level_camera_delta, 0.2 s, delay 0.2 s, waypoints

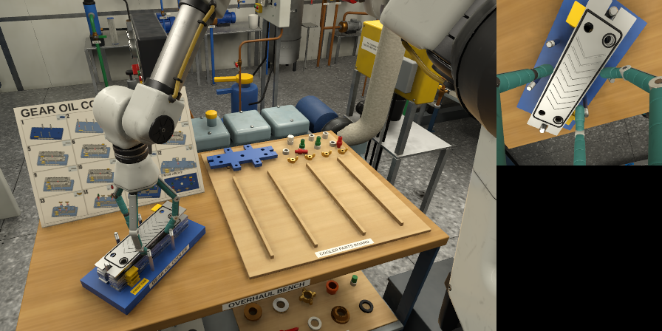R -210 551 542, 0 100 0, 86 0 -51, 73, tips 0 -48 199, 34 21 199, -35 21 200. Base. Camera 1483, 0 56 83, 100 -1 0

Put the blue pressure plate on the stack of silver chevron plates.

R550470560501500499529t500486500i516509500m484508500 B500500500
